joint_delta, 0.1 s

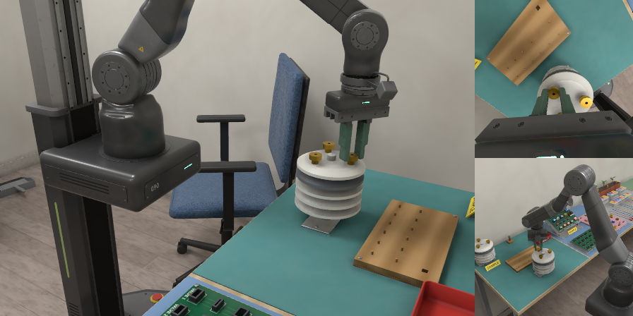R joints -13 40 86 0 54 54, 564 47 156, 0 0 -100, -66 -75 0, 22. Torso joints 509. Base. Camera 745 -754 480, -44 81 -39, 88 47 0

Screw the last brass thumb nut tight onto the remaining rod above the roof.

R500501500500500715490 B500500500
